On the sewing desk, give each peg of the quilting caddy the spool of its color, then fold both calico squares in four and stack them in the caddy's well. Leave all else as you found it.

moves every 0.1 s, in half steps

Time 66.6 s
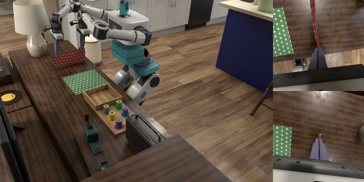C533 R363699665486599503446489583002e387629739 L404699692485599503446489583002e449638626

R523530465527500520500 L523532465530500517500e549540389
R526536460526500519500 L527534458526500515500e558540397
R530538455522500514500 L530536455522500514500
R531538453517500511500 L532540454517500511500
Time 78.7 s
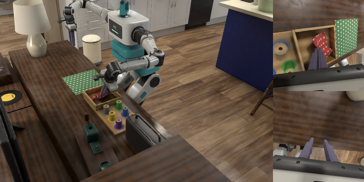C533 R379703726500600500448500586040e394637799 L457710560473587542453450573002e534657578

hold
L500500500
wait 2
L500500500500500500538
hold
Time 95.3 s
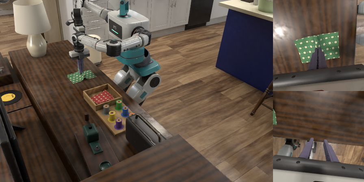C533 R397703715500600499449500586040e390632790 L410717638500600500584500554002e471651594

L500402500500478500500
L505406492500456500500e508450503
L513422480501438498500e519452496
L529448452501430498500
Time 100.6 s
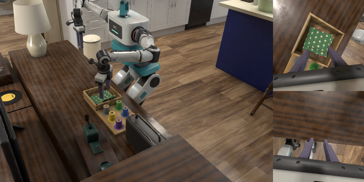C533 R397703715500600499449500586040e390633790 L459706558499598520543482589072e527651578

L497508498476564503500
L497508498478564505500
L499510497480558506500
L502526494486538503500
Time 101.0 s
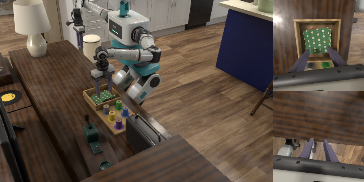C533 R397703715500600499449500586040e390633790 L458708558501600503579498561072e529652578

L505542489494518501500
L510548485
L512544482
L510534485
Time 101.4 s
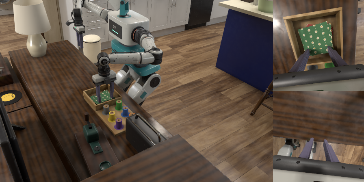C533 R397703715500600499449500586040e390633790 L460716555501600500584499554072e531655578

L505524492
L502512497
hold
hold
L503500499
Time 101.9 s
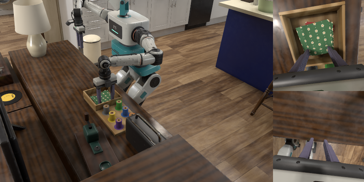C533 R397703715500600499449501586040e390633790 L461720554500600500584500554072e532655578

L503482499
L500458500e497484501
L499430502e497478501
L498414506e494474501
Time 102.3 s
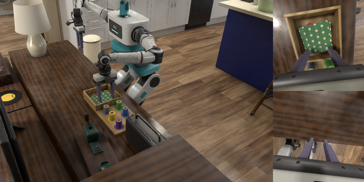C533 R397703715500600499449500586040e390632790 L461712554500600500584500554072e531653578

L498416525500500500500e493480500
L495426547e499484502
L494444570
L493458584
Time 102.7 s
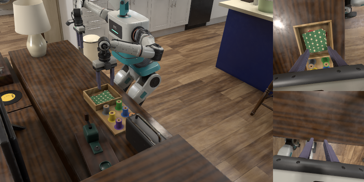C533 R397703715500600499449500586040e390633790 L460696563500600500584500554072e531649578

L492466588
L493470584
L495476566
L495482547
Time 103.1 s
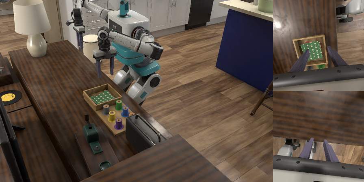C533 R397703715500600499449500586040e390632790 L459689580500600499584500554072e530647578

L496490524
hold
L500502500
hold
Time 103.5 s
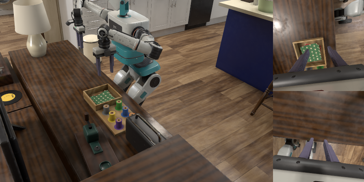C533 R397703715500600499449500586040e390632790 L459688583500600500584500554072e529646578

hold
hold
hold
hold
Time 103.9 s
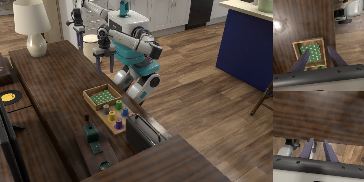C533 R397703715500600499449500586040e390632790 L459688584500600500584500554072e529646578

hold
hold
hold
hold
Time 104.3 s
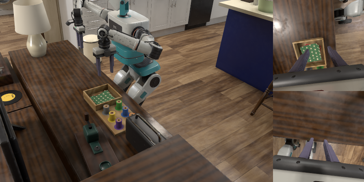C533 R397703715500600499449500586040e390632790 L459688584500600500584500554072e529646578

done
